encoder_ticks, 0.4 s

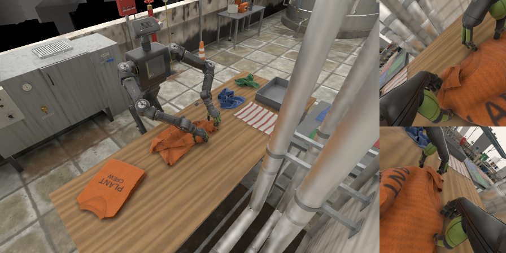R joints 66 17 -78 48 97 -49 -49, 610 -65 26, 0 -1 -100, 40 92 -1, 50, tips 15 15 124, 21 79 125, 4 79 126, -13 79 121, -28 82 109. L joints 60 36 -84 91 33 -58 63, 555 133 27, 0 -1 -100, -100 10 0, 59, tips 15 -10 125, 21 -84 125, 4 -84 125, -13 -84 121, -28 -87 109. Torso joints 459. Base. Camera 1318 -796 1113, -54 49 -68, 70 72 -4
2796,2242,1156,2592,3149,1485,1496,50,15,15,124,21,79,125,4,79,126,-13,79,121,-28,82,109,2736,2453,1096,3082,2422,1385,2768,59,15,-10,125,21,-84,125,4,-84,125,-13,-84,121,-28,-87,109,459,0,0,2048

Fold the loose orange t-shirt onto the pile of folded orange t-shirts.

2792,2229,1137,2560,3177,1501,1467,50,15,14,124,21,79,125,4,79,126,-13,80,121,-28,81,109,2721,2444,1093,3062,2408,1402,2771,59,15,-10,125,21,-84,125,4,-84,125,-13,-84,121,-27,-86,109,460,0,0,2048
